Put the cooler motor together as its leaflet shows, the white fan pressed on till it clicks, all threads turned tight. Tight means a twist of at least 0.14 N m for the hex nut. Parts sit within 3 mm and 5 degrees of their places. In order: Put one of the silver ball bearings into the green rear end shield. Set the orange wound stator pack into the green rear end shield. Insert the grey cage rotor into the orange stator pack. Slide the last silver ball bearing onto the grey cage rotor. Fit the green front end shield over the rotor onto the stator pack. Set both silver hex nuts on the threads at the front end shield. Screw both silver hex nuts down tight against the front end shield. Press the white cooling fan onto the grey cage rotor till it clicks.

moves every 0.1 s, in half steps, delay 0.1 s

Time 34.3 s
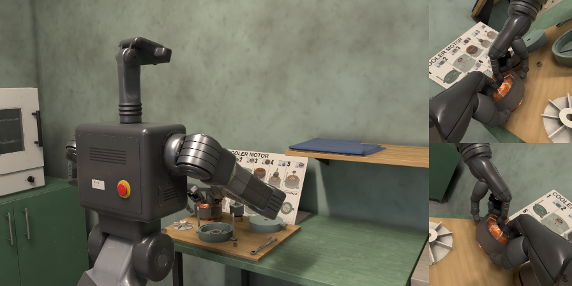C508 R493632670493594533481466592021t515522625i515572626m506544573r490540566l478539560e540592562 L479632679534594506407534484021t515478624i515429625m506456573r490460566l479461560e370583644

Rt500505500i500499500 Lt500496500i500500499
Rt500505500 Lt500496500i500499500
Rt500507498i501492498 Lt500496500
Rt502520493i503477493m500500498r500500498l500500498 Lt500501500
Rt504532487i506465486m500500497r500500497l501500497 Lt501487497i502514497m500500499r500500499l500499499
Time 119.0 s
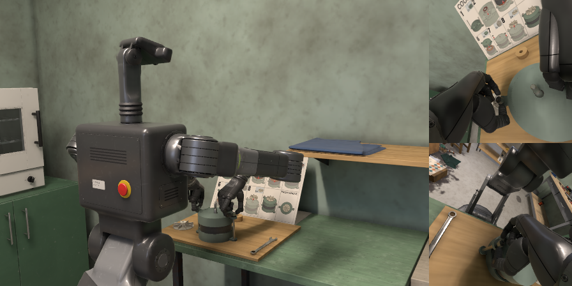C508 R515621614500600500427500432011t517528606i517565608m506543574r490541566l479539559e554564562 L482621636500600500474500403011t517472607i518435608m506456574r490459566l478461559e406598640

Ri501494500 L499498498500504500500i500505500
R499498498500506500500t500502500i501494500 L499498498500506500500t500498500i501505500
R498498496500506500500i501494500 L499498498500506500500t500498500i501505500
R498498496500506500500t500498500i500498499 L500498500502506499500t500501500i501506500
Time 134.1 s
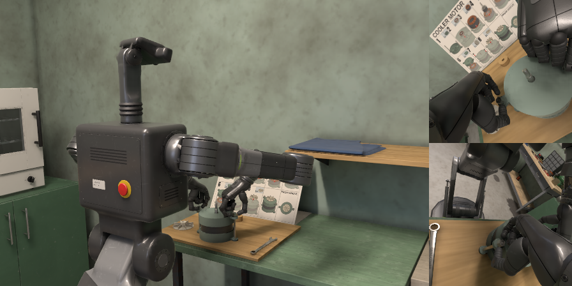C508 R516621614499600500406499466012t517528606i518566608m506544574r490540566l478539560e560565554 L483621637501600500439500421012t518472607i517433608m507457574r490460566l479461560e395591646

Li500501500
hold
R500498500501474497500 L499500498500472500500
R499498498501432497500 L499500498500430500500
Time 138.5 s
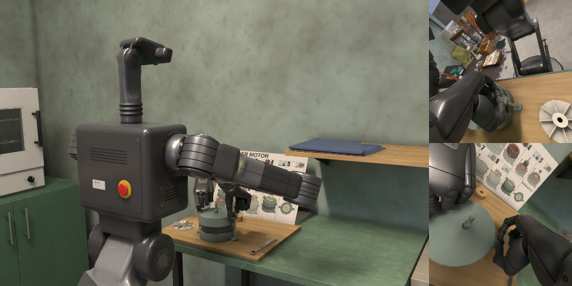C508 R517622614500600500564500577001t517534606i523556608m506545563r490543556l478541551e562577541 L484622635500600500513500599002t518466606i518443608m507455562r490457556l478459551e414575652

L497496499501530502500
R497496499500512500500
Rt502508496i497491494
Rt502505498i497494496
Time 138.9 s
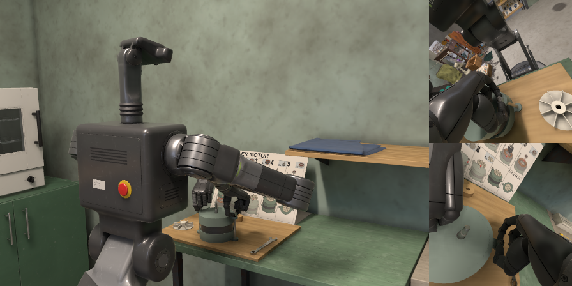C508 R517622614500600500577500563001t517534606i523556608m506545563r490543556l478541551e558581546 L484622635499600500532500595002t518466606i518443608m507455562r490457556l478459551e420574651

Rt502503498i498496497
hold
R498494496
hold
Rt500503498
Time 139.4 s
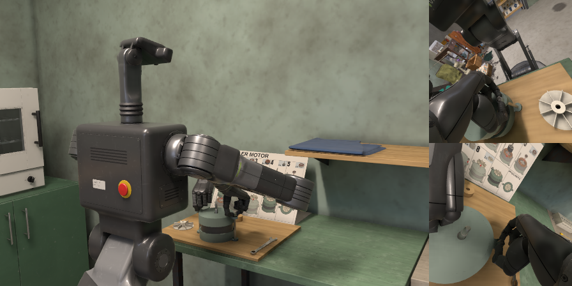C508 R517622614500600500577500563002t519534606i518557609m506545563r490543556l478541551e558581546 L484622635499600500532500595002t518466606i518443608m507455562r490457556l478459551e420574651

Rt500504498i501494496
Rt500506497i502493495
Rt500507497i502492495
Rt500505497i501493496 Lt500492496i501508496
R499494498500496500500t500502499i500498499 L497496499501496497500t500497499i500503499
R499494498500492500500t500499500i499501500 L497498499501492497500t500501500i500499500e493494505
R499494498502490499500t500498500i500502500 L497498499500490500500i500499500
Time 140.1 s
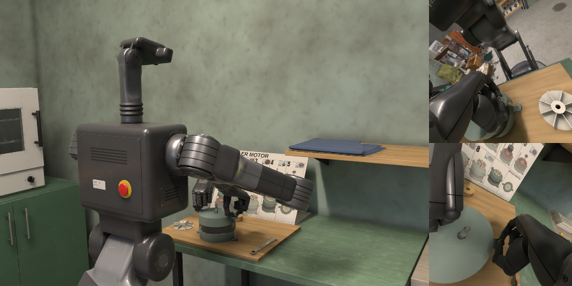C508 R517622614500600500577500564002t519534606i518557609m506545563r490543556l478541551e558581546 L484622635500600500531500595002t518466606i518443608m507455562r490457556l478459551e420574651

R497496499502482499500t500498500i500502500 L499498498500484500500t500502500i500498500
R499498498499450498500t500497500i500502499e529472461 L500498500500450500500t501503500i500498500
R498500501497412499500t500494500i499506499m500499502r500499501l500499501 L500498500502412499500t500506501i499493499m500501502r500501501l500501501
R498498501500388500500t499496500i499506499m500499506r500499502l501498503 L499500503500388500500t500506500i499491499m500501506r500501502l501502503
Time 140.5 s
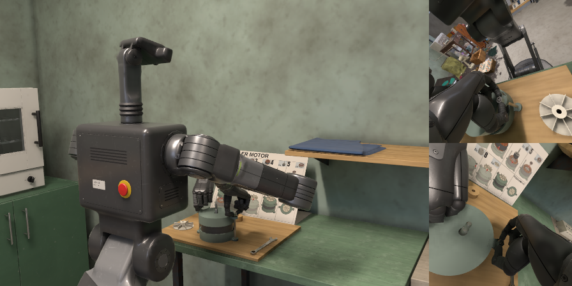C508 R517621614500600500566500575006t519531606i518560609m506545563r490543556l478541551e560579543 L484621635500600500517500599006t518469607i518441608m507455562r490457556l478459551e417573652

R496498500500382500500m500498507r500498506l500498505e543446418 L498498501499384498500t499502499r500502506l500502505
R498496501502388499500m500499507r500499504e532440443 L499498503499390498500i500498500m500500506r500501504
R498498501501396502500t499501500m500500506l500500502 L499496503499396498500m500500506r500501506
R499498503501406502500r500498503l501500502 L499498503499406498500t500499500i500501500r500501505l501500502
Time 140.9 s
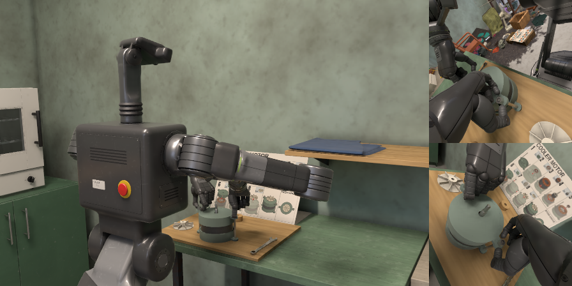C508 R517621614501600499499501600012t518527606i517566608m506543570r490541561l478539555e568568529 L484622636499600501446499584014t517473606i517433607m507456569r490459561l478461555e398577653

R499498503501410502500r500498503 L498498501499410498500i500501500m499500503r500501503
R499496503501412502500r500499503 L497498499500414500500r500500502l501500502
R498496501501412502500l500500502 L495498498500412500500l500500502
R496496500502410499500r500501502 L496498500500410500500m500500501
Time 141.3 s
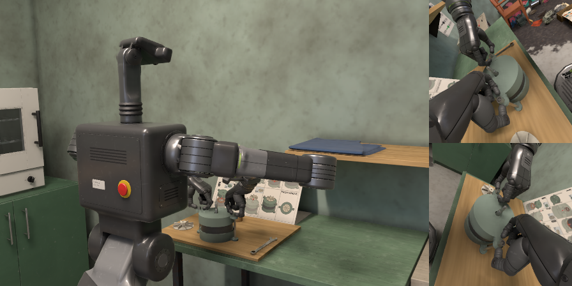C508 R517621614500600499443501582012t517528606i517566608m506543574r491539564l479539557e570562529 L484622637500600500408500539012t517472606i517434608m506456573r490460565l479461557e386577652

R495496498502406499500l500500502 L496498500500406500500
R495498498500396500500 L497498499500396500500l500500501
R495498498500386500500 L497498499502386499500
R495500498500382500500 L498498501502382499500
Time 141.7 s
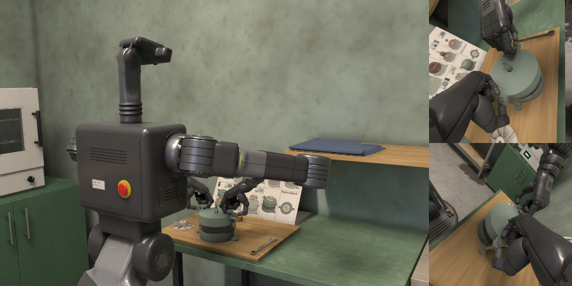C508 R516621614501600500406501533012t517528606i517566608m506543574r491540566l479539560e567564538 L483622636499600500402499479012t517472606i518434607m506456574r490460566l479461559e384581650

R497498497500390500500 L498496501502390499500
R497498497500428500500 L497496499502426499500
hold
R500498496499494498500
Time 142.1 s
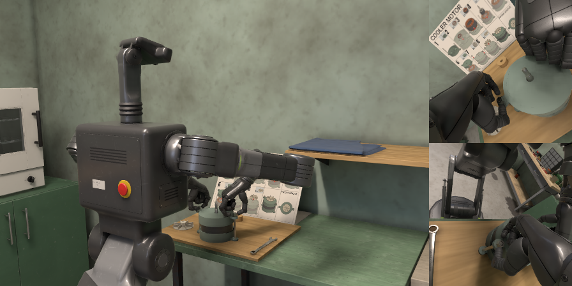C508 R515621614499600501406499467012t517528606i517566608m506543574r491540566l479539560e560566553 L483621637501600500437501422012t517472606i518434608m506456574r490460566l479461560e395591646

hold
hold
hold
hold
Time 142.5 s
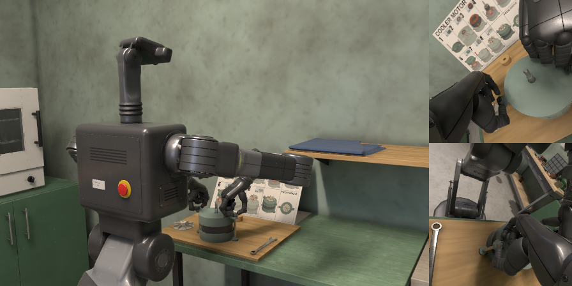C508 R516621614500600500407500464012t517528606i517566608m506543574r491540566l479539560e560565554 L483621637500600501440501420012t517472606i518434608m506456574r490460566l479461560e396591646

hold
R500500500
hold
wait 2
R499500498500456500500e480490535 L499500498500456500500
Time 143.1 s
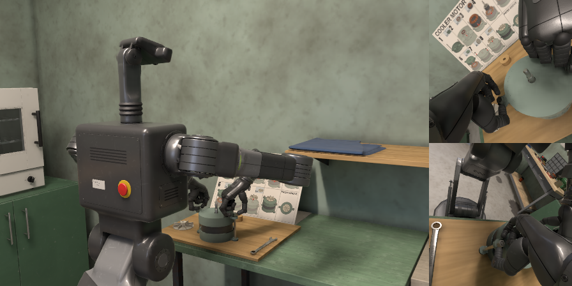C508 R516621614500600500407500464012t517528606i517566608m506543574r491540566l479539560e559565554 L483621637500600500440501420012t517472606i518434608m506456574r490460566l479461560e396591646

R497500497500420500500 L498498496500420500500
R497496499500428500500 L498498494500428500500
hold
L497498499
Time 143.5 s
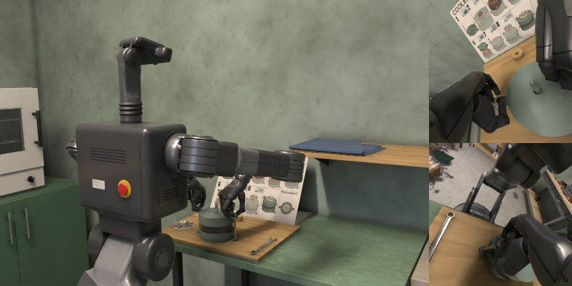C508 R515622614499600500425500434012t517528606i517566608m506543574r491540566l479539560e555564562 L483622636500600500471500404012t517472606i518434608m506456574r490460566l479461560e406596642

R497498497 L499498498500498500500
hold
L499498498
hold
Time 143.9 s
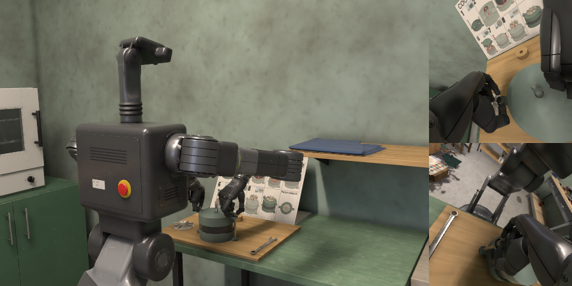C508 R516621614500600500427500431012t517528606i517566608m506543574r491540566l479539560e554564562 L483622636500600500475500403012t517472606i518434608m506456574r490460566l479461560e407596641

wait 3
Rt500505500i500495500 L499496498500502500500t500495500i500505500
R499498498500502500500 L499496498500504500500
R499498498500504500500i500495500 L499498498500506500500i500505500
R499498498500506500500t500501500i500495500 L499498498500506500500i500505500
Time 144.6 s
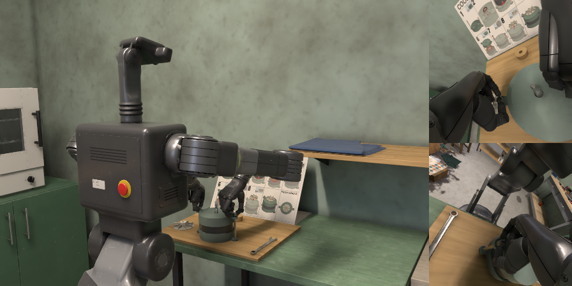C508 R516621614500600500427500432006t517532606i518562608m506543574r491540566l479539560e554564562 L483621636500600500474500404006t517468606i518438608m506456574r490460566l479461560e407596641

R499498498500506500500t500496500i501495500 L499498498500506500500t500499500i500505500
R499498498500512500500i500495500 L499498498500510500500t500504500i501505500
R500498500502536499500i501495500 L500498500500536500500t500501499i500501499
R500498500502566499500t500501499i500499499e532502454 L500498500500566500500t501496498i501504497m500500499r500500499l500500499
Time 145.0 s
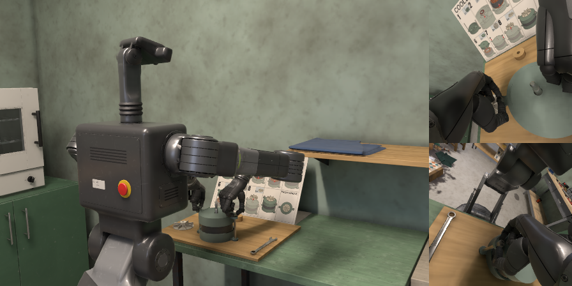C508 R516621614500600500423500437006t517529606i518557608m506543574r491540566l479539560e555564562 L483621636500600500468500405005t517469606i518442609m506456574r490460566l479461560e405595642

R501498502500584500500t501506498i501496497m500500499r499500499l500500499 L500498500500584500500t501491496i501508495m500500497r500500497l501500497
R503498501500590500500t501509497i501493495m500500497r500500497l500500497 L501498497500588500500t501490496i502510495
R503498501501590502500t501511496i502490494r500500497l501500497 L501498497499590498500m500500497r500500497l501499497e428454520
R502496499503590501500t501509496m500500497r500500497 L501496497499590498500t501490496i502511495m500500497r500500497l501500497
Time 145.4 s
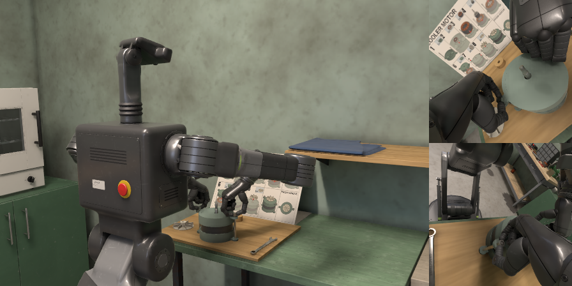C508 R516622615501600500401501485003t518532606i518557608m507543572r490540564l479539558e561565551 L483622637499600500424499435002t517467606i519442607m506456571r490460563l479461557e393590646

R502496499501590502500t501510496i503488494m500500497r500500497l501501498e532490428 L501498497499590498500m500500497r500500497l500500498
R501496497501590502500m500500497r500500497l501500498 L501498497499590498500i502511494m500500497r500500497l500500498
R501496497501590502500i500488493m500500497r500500497l500500498 L501498497499590498500m500500497r500500497l500500498
R500496496502588499500t502510495m500500497r500500497l500500498 L501498497500588500500
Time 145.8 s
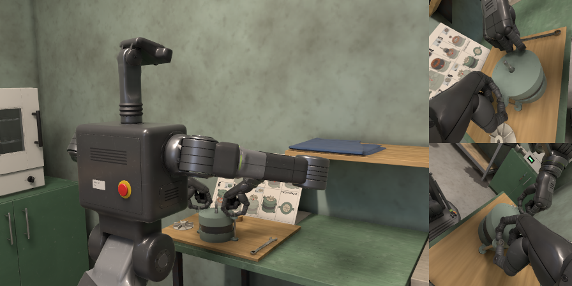C508 R517622615500600500410500543000t517534606i526554608m507544568r490540561l479540555e567564538 L484621636500600500401500489002t517466606i518443608m506456568r490460560l479460554e383581650

R500496500502588499500 L501498497500588500500t502490495m500500497r500499498l500499498
R505494502502586499500i502490494m500500497r500501498l500501498e506502467 L501498497500588500500
R507494501502588499500 L501498497500588500500
R507494501502590499500 L501498497500588500500m500499498r499499499l500499499
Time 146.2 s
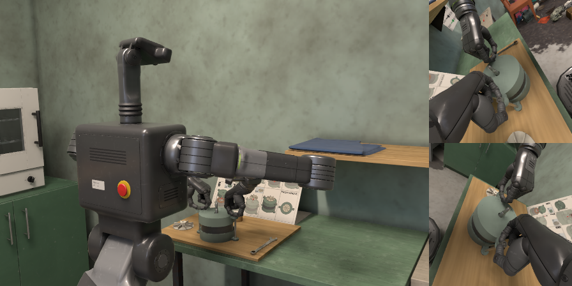C508 R516622614500600499447500585000t518535606i519554608m507544565r491540558l479540553e570563529 L484621636500600500410500544002t517466606i518443608m506456564r491459558l479460552e386576652

R507494501502592499500m500501499r499501499l500501499 L500498496500590500500
R508494499502592499500t500509495i502490494 L498498496500590500500
R508492499501592497500 L498498496500592500500r500499499
R510492498499590498500t501509495i502490494m500501499r500501499 L497498497500588500500
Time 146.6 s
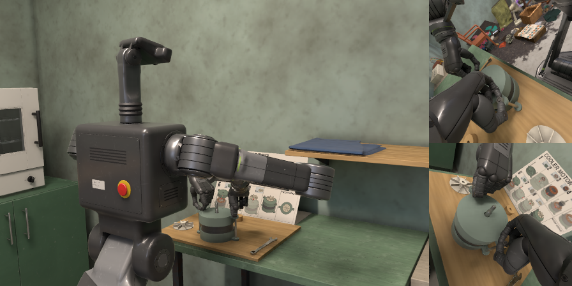C508 R516622614499600500502500600000t518539605i520551607m507544563r490541557l478541552e568569529 L484621636500600500450500586002t517466606i518442608m506455563r490458557l478459551e397576653

R510492498499564498500 L497498497500562500500
R510492498499532498500t501510495i502490493r500502499
Ri502490493
Rt501510495
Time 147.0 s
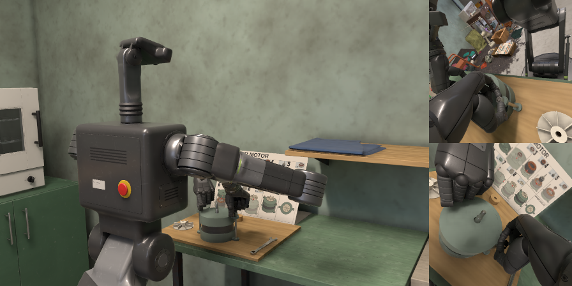C508 R516622614499600500536500593000t518540605i520549608m507545562r490543556l478541551e565575535 L485621635501600499482501598002t517466606i518442608m506455563r490458556l478459551e408576653

Ri502489492
R511494495501518497500t500511494 L496498500503516501500
R511494495500548500500 L495498498503546501500
R511494495500570500500t501511494 L495498498503568501500e559482496
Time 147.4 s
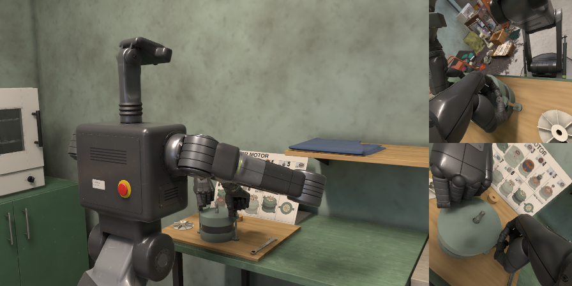C508 R516622614500600500542500591000t518540606i520549608m507545562r490543556l478541551e564575536 L485621635501600499488501599002t517466606i518442608m506455563r490458556l478459551e409576653

R510496493500574500500 L495498498501572502500
R509494492499560498500e471518545 L496498500501558502500
R509494490499536498500 L496498500503532501500
hold
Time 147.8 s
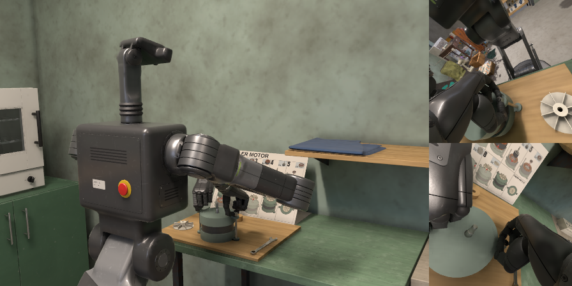C508 R516622615499600501575500566000t518541606i520549608m507545562r490543556l478541551e558581546 L485621635500600499530501595002t517466606i518442609m506455563r490458556l478459551e419573651

Ri502488491
hold
Lt502492496i502509495
Rt500506496i501494494m500499503r500499502l500500501 Lt501497499i501504498
Rt499496499i499506498m500498507r500496504l500500503 Lt500501500i500499500
